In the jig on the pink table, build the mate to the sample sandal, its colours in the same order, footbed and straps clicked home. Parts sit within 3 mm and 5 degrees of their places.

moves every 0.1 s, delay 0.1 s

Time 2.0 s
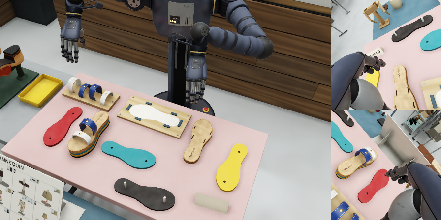C546 R408704526500600500489500401096t515488623i521606624m504606625r487607622l472604602e383662625 L523715482500600500511500599096t515512623i521394624m504394625r487393622l472396602e597698529

hold
B502500496
B506500485
B511500470
R498501500 L498501499 B516499456
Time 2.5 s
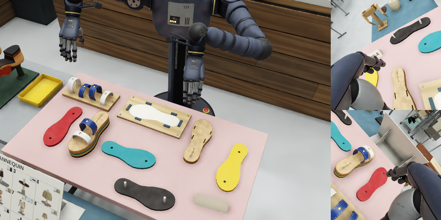C546 R405703527500600500486500401096t515488623i521606624m504606625r487607622l472604602e383662627 L519715481500600500514500599096t515512623i521394624m504394625r487393622l472396602e596698527

L497501499 B521499445
L497500500 B524499437
B526498431
R500500501 B527498427
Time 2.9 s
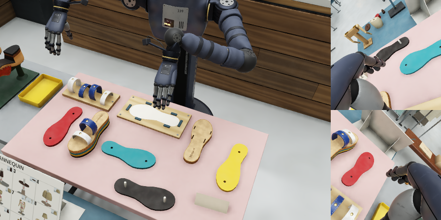C546 R387704539500600500469500405096t515488623i521606624m504606625r487607622l472604602e382663640 L491715474500600500531500595096t515512623i521394624m504394625r487393622l472396602e577698508

L499500501 B527498429
R499500501 B526498433
B523499440
L501499500 B519499450
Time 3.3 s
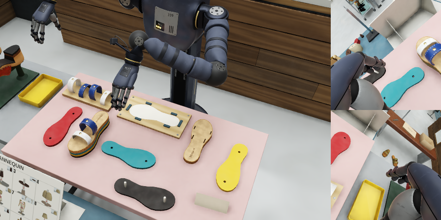C546 R367704558500600500450500414096t515488623i521606624m504606625r487607622l472604602e385663658 L455715472500600500550500586096t515512623i521394624m504394625r487393622l472396602e546698486

R502499500 B514499462
R502499500 L503499500 B509499475
B504500490
R502499499
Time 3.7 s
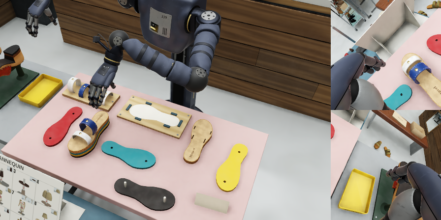C546 R360704568500600500441500419096t515488623i521606624m504606625r487607622l472604602e388663667 L439715473500600500559500581096t515512623i521394624m504394625r487393622l472396602e527698478

L502499500
R501499499
L500500500
hold
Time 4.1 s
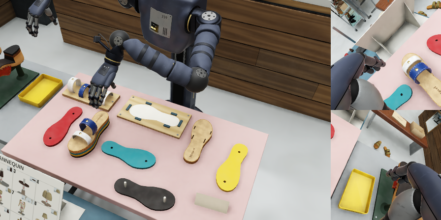C546 R360704568500600500441500419096t515488623i521606624m504606625r487607622l472604602e388662667 L439715473500600500559500581096t515512623i521394624m504394625r487393622l472396602e527698477

hold
hold
hold
R500496500e500496500 L500496500e500496500
R500489500e500488500 L500488500e500488500
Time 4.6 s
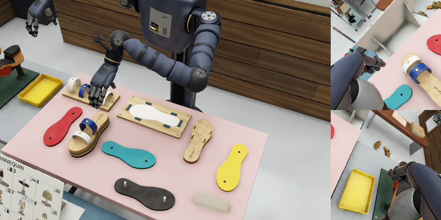C546 R360704568500600500441500419096t515488623i521606624m504606625r487607622l472604602e388662667 L439715473500600500559500581096t515512623i521394624m504394625r487393622l472396602e527698477

R500480500e500481500 L500480500e500481500
R501475500e501477500 L501475501e499477500
R501474500e501477499 L501474501e499477500
R500477500e500479500 L500478500e499479500
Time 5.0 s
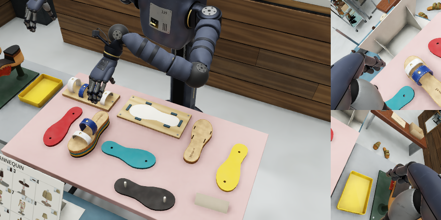C546 R360696568500600500441500419096t515488623i521606624m504606625r487607622l472604602e388655667 L439707473500600500559500581096t515512623i521394624m504394625r487393622l472396602e527691477

R500480500e500479500 L499480499e500480500
R500480500e500480500 L500480500e500480500
R500480500e500481500 L500480500e500480500
R500481501e500481500 L500481500e500481500
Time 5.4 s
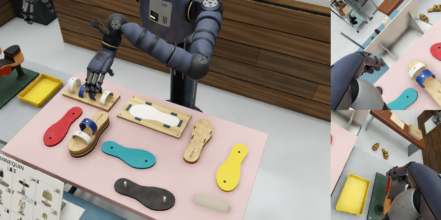C546 R360686568500600500441500419096t515488623i521606624m504606625r487607622l472604602e388645667 L439698473500600500559500581096t515512623i521394624m504394625r487393622l472396602e527682478

R500483501e500481500 L500482500e501482500
R500487500e499484501 L500487500e502484500
hold
hold
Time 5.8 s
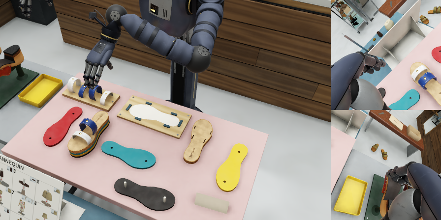C546 R360679568500600500441500419096t515488623i521606624m504606625r487607622l472604602e388638667 L439690473500600500559500581096t515512623i521394624m504394625r487393622l472396602e527673477

hold
L500498500
hold
R501499500
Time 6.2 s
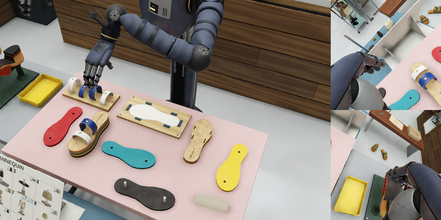C546 R360679568500600500441500419096t515488623i521606624m504606625r487607622l472604602e388637667 L439690473500600500559500581096t515512623i521394624m504394625r487393622l472396602e527673477

Lr500502500
Li501500500m501500500r500520501l501508504
Li502500500r501552487l503537506
Li502500500m502500500r502562457l507561486
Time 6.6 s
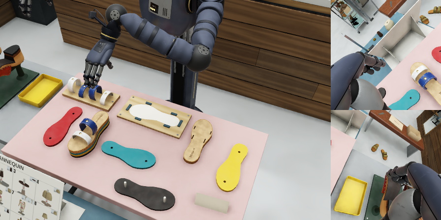C546 R360679568500600500441500419096t515488623i521606624m504606625r487607622l472604602e388637667 L439690473500600500559500581096t515512623i521394624m504394625r488399622l472397603e527673477

Lr502541447l506553460
Ll504526456
Lr501501488l500503475
Lr500500498l500500492
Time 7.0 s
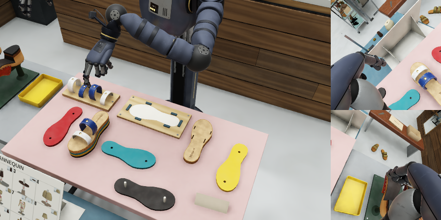C546 R360679568500600500441500419096t515488623i521606624m504606625r487607622l472604602e388637667 L439690473500600500559500581096t515512623i523394624m506394625r490460571l479462571e527673477

L501501499t500496501i501507501m500504500r500500497l501499495
L505506493500499500500i501508501m500505500
L509513484t500496501i500507501m500505500
L516523472500497500500t500494500i500503500m500505500l500500499
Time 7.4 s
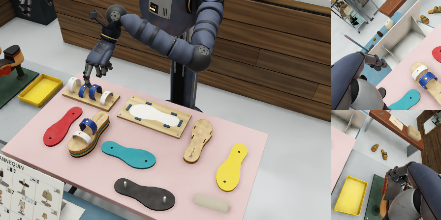C546 R360679568500600500441500419096t515488623i521606624m504606625r487607622l472604602e388637667 L440691472500600500558500581095t515509624i524401625m506397625r490460567l479461561e528674477

L522531462500496500500m500505500
L525536457500496500500t500487502i500506501m500506500r500499499l500500499
L525537456500496501500t500499500i500499500m500502500r500499500
L525537457499495501500i500499500e528513502
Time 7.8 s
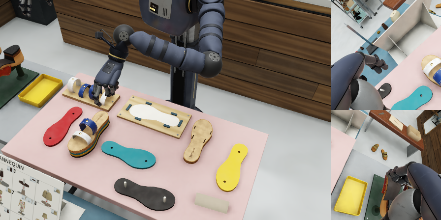C546 R360679568500600500441500419096t515488623i521606624m504606625r487607622l472604602e388637667 L448703457500600500554500584082t515501625i524405626m506403625r490460566l479461560e539680477

L525537457499495500500e525511503
L524538457499496500500e519510503
L524539457499496500500
L525539456499495501500
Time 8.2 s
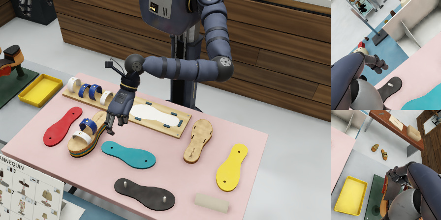C546 R360679568500600500441500419096t515488623i521606624m504606625r487607622l472604602e388637667 L459720439500600500549500587083t515502624i524404626m506404625r490459566l479461559e549686478

L525539456500495501500
L524539458500496500500
L523539459499496500500
L522540459499496501500
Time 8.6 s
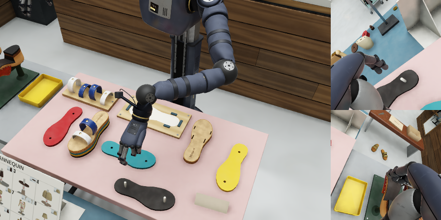C546 R360679568500600500441500419096t515488623i521606624m504606625r487607622l472604602e388637667 L471737420500600500543500590084t515503624i524404626m506404625r490459566l479461559e553691480

L521540461499496501500
L517539469499496500500
L511536479
L505528490499499500500
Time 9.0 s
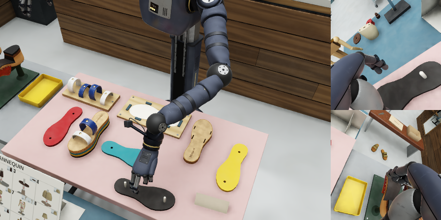C546 R360679568500600500441500419096t515488623i521606624m504606625r487607622l472604602e388637667 L480755404500600500537500593084t515503624i524404626m506404625r490459566l479461559e548696481

L500519498
L499509501e497501500
L499503501
hold
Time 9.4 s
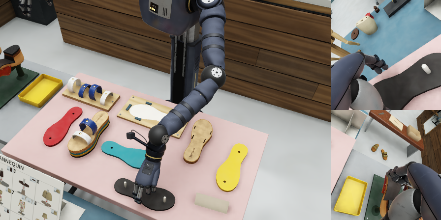C546 R360679568500600500441500419096t515488623i521606624m504606625r487607622l472604602e388637667 L481764401500600499537501593084t515503624i524404626m506404625r490459566l479461559e544699482

L499500500
hold
Lt500499500i500499500
L499502500t500492501i500502500m500503500r500500499
L499504500500500501500t500498500i500502500m500502500r500501500
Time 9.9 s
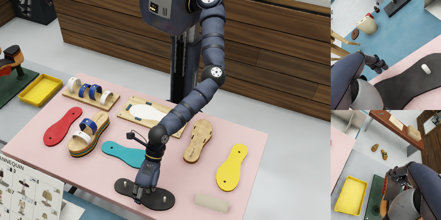C546 R360679568500600500441500419096t515488623i521606624m504606625r487607622l472604602e388637667 L481764401500600499536501593083t515502624i524404626m506404625r490459566l479461559e544698482

L499506500t500492501i500503500m500504500r500500499
L500506500t500503500i500500499m500499500r500500501
L500506500i500499500m500499500l500500501
L500505500i500499500
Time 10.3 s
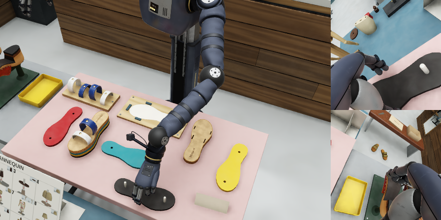C546 R360679568500600500441500419096t515488623i521606624m504606625r487607622l472604602e388637667 L481766401499600499536502593075t515497625i524407626m506407625r490460566l479461559e542699483

L500505501
L500506501
L500506500
L500505500
